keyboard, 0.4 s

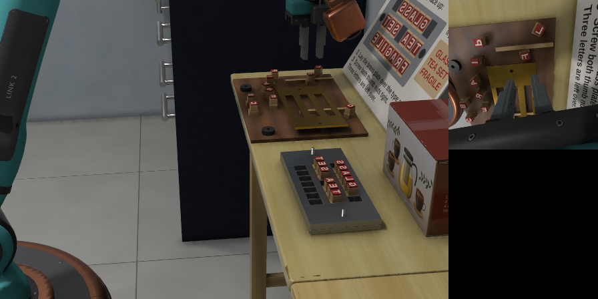R 182 513 1441, 0 100 -1, 97 0 24, 24. Camera 606, -1 46 89, 100 2 0

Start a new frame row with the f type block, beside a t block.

> d1 f18 w12
